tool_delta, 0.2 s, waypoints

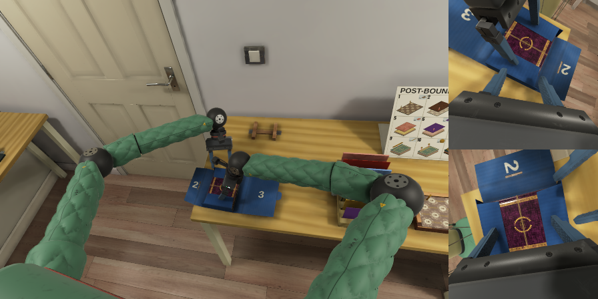R -164 1050 616, -41 90 11, 26 0 97, 110. L -176 1034 712, -2 79 -61, -100 -3 0, 66. Base. Camera 1098, -12 79 60, 99 16 0

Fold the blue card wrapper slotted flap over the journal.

R499500502500500500500 L498519499510498485500 B500500500
